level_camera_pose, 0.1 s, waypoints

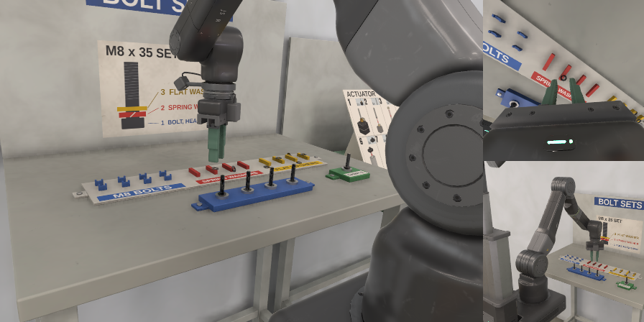R -42 209 735, 0 100 0, 29 0 96, 24. Base. Camera 1116, 2 29 96, 100 -6 0
R489552434500600500529500596024 B500500500

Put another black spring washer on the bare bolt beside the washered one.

R489553434500600500528500596024 B500499500
